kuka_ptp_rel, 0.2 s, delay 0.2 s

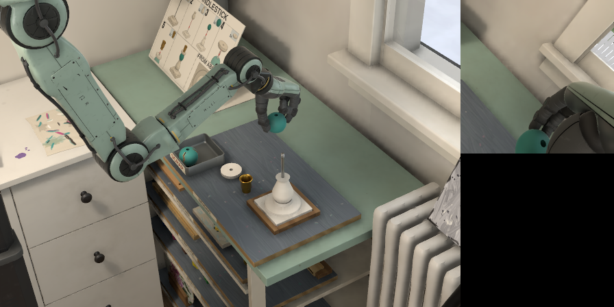R joints -6 13 100 5 -75 -8, 651 94 213, 1 0 -100, 97 24 1, 45, tips 20 23 148, 31 87 150, 8 88 150, -13 50 68. Torso joints 839. Camera -182 -1265 1356, 36 70 -62, 87 -49 -5

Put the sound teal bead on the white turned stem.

PTP_REL {A1 4.95, A2 -2.03, A3 3.74, A4 2.38, A5 -2.17, A6 -3.25}
GRIP(30.7)
